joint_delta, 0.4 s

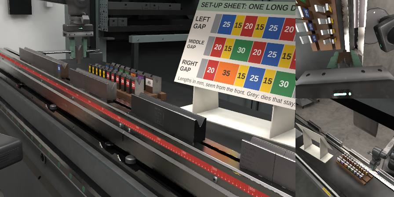R joints 19 13 84 0 83 96, 416 -191 118, 1 0 -100, -90 43 -1, 36. Torso joints 349. Base. Camera -744 -1184 339, 84 48 -25, 50 -86 3

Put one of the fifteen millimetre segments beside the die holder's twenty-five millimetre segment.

R478460619501423521490
